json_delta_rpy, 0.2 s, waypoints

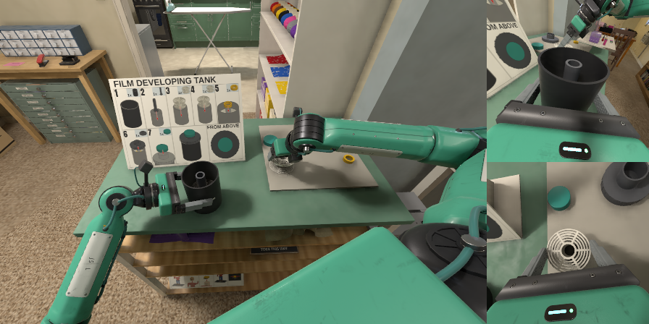R 516 -375 896, 50 -13 -86, -27 -96 -1, 86. L 497 -82 905, -4 -97 -26, -100 4 -1, 98. Camera 127 -37 1367, 64 -30 -71, -43 -90 0

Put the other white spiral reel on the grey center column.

{"right": {"position": {"x": 0.0, "y": -0.2, "z": 3.4}, "grip": 0.66}, "left": {"position": {"x": -0.1, "y": 0.0, "z": 0.1}, "grip": 0.78}}
